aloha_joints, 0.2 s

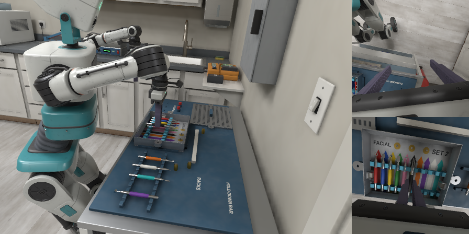R joints 112 21 -110 105 -72 74 99, 406 -53 65, 0 0 -100, -35 -94 0, 11. L joints 148 84 -126 119 105 -107 35, 329 400 160, 0 0 -100, 0 100 0, 128. Torso joints 309. Base. Camera 246 -973 533, 23 88 -42, 97 -22 7
[2.584, 1.474, -2.196, 2.072, 1.840, -1.864, 0.610, 1.00, 1.960, 0.362, -1.919, 1.832, -1.261, 1.289, 1.721, 0.09, 0.309, 0.000, 0.000, 0.000]

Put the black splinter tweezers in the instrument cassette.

[2.584, 1.474, -2.196, 2.072, 1.840, -1.864, 0.610, 1.00, 1.934, 0.361, -1.940, 1.839, -1.294, 1.262, 1.730, 0.00, 0.309, 0.000, 0.000, 0.000]
